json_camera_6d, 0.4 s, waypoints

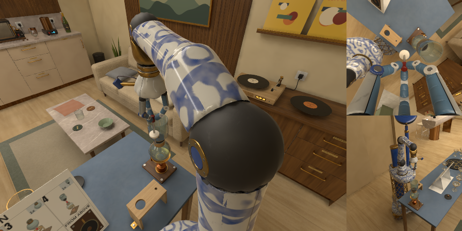R -67 2 543, -2 78 63, 51 -54 67, 10, tips 0 -13 146, 11 7 146, -11 7 146. Base. Camera 1621, 0 -78 -62
{"arm": {"position": [-0.067, 0.002, 0.543], "rotation": [-0.860, -0.334, 0.386, 0.510, -0.535, 0.673], "gripper": 0.010, "thumb": [0.000, -0.013, 0.146], "index": [0.011, 0.007, 0.146], "middle": [-0.011, 0.007, 0.146]}, "base": [0.000, 0.000, 0.000]}

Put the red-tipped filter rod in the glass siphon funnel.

{"arm": {"position": [-0.061, -0.079, 0.555], "rotation": [-0.864, -0.321, 0.389, 0.504, -0.533, 0.680], "gripper": 0.000, "thumb": [0.000, -0.005, 0.143], "index": [0.001, 0.001, 0.140], "middle": [-0.002, 0.001, 0.141]}, "base": [0.000, 0.000, 0.000]}
